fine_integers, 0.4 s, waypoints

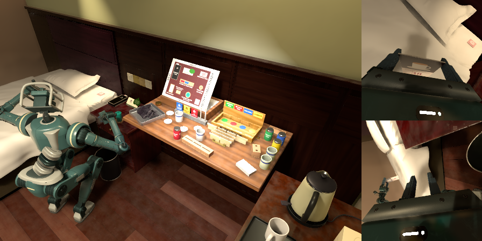R 445 -87 79, 34 76 -55, -21 -51 -83, 30. L 520 553 204, 75 30 -59, 37 -93 0, 100. Base. Camera -946 -1268 1239, 78 24 -57, 30 -95 0
44537,-8715,7915,-21220,4371,-2458,2956,51963,55330,20420,-26083,-5036,-13268,9972,0,0,0

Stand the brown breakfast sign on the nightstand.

44536,-8717,7915,-21221,4371,-2459,2956,51955,55387,20422,-26072,-5068,-13250,9585,0,433,-182
